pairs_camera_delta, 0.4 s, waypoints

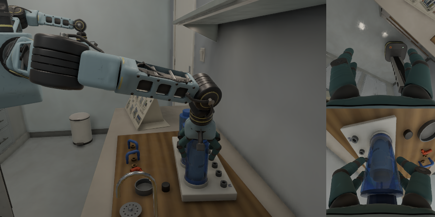R 106 126 633, 5 75 66, -99 -4 12, 66, tips 19 -41 131, 19 41 131, -19 40 131, -19 -40 131. L -466 -258 1242, 0 95 31, 67 23 -70, 112, tips 19 66 131, 19 -66 131, -19 -66 131, -19 66 131. Base. Camera 470, 0 -95 -32

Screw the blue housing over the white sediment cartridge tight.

R: position x=-1 y=-57 z=-21 rotation rx=-0.6 ry=+1.2 rz=+1.0 grip=-1 thumb thumb_x=+0 thumb_y=+0 thumb_z=+0 index index_x=+0 index_y=+0 index_z=+0 middle middle_x=+0 middle_y=+0 middle_z=+0 ring ring_x=+0 ring_y=+0 ring_z=+0 | L: position x=+0 y=+0 z=+0 rotation rx=+0.0 ry=+0.0 rz=+0.1 | base forward=+0 left=+0 turn_left=+0.0
